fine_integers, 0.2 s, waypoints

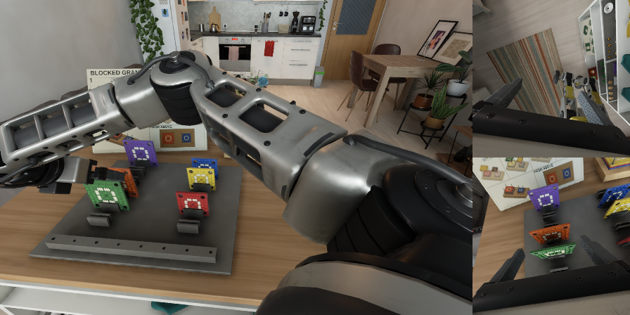R 593 -196 128, 37 -60 -71, -85 -52 0, 110. L 290 330 241, 0 0 -100, 0 -100 0, 110. Base. Head -53 34. Camera 93 -71 447, 49 -66 -56, -80 -60 0
59256,-19590,12758,22733,-12695,9377,11000,29004,32981,24070,31416,14,15,11000,0,0,0,-9318,5957

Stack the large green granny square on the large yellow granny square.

59256,-19590,12258,22731,-12697,9377,11000,29029,32957,24080,31417,13,16,11000,0,-1,-3,-9297,5955
